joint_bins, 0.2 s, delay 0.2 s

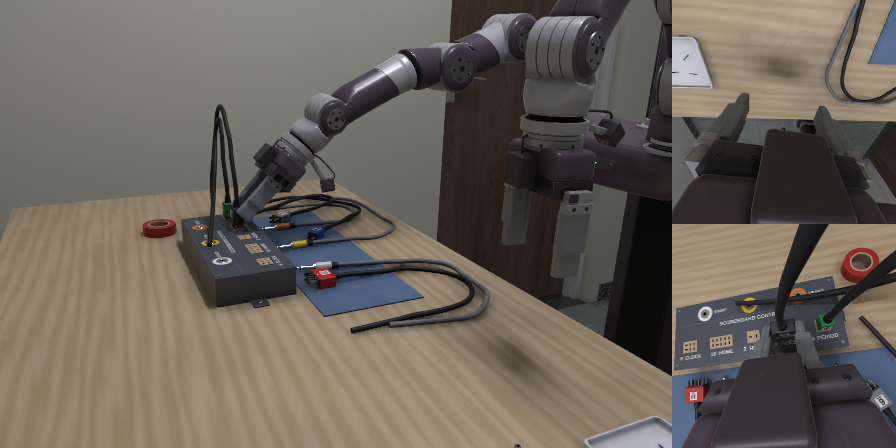R joints -14 66 31 16 -7 22 10, 762 -28 75, 70 12 -70, 16 -99 -1, 32. L joints 28 32 16 85 0 47 -28, 458 398 131, 1 0 -100, 0 -100 0, 94. Torso joints 679. Camera 839 950 366, -23 -92 -31, -97 24 1

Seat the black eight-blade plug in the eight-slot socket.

129 132 122 129 140 130 119 0 128 128 128 128 128 128 128 255 128
